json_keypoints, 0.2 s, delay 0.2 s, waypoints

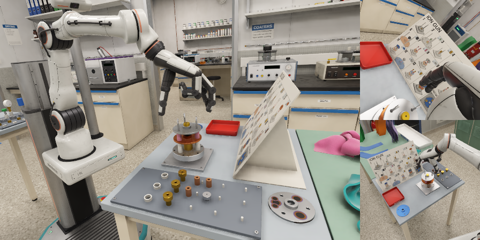R 621 178 184, 4 -3 -100, 67 74 1, 136, tips 21 -15 175, 33 148 177, 8 142 178, -14 57 93, -31 55 85. Base. Camera 1050 -327 373, -64 70 -33, 75 65 -7
{"arm": {"points": [615.5, 181.7, 303.4, 568.5, 119.7, 183.2, 673.3, 235.7, 184.0], "thumb": [21.3, -14.6, 175.4], "index": [33.2, 148.1, 177.1], "middle": [8.3, 141.5, 178.1], "ring": [-14.4, 56.9, 93.5], "little": [-30.6, 55.4, 84.9]}, "base": [0.0, 0.0, 0.000]}

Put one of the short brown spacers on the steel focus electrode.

{"arm": {"points": [617.1, 180.5, 307.4, 569.0, 119.0, 187.4, 675.4, 233.4, 187.9], "thumb": [21.2, -11.2, 176.2], "index": [33.4, 145.8, 177.6], "middle": [9.3, 146.9, 178.0], "ring": [-14.5, 56.9, 92.8], "little": [-30.3, 55.4, 85.1]}, "base": [0.6, 0.5, 0.000]}
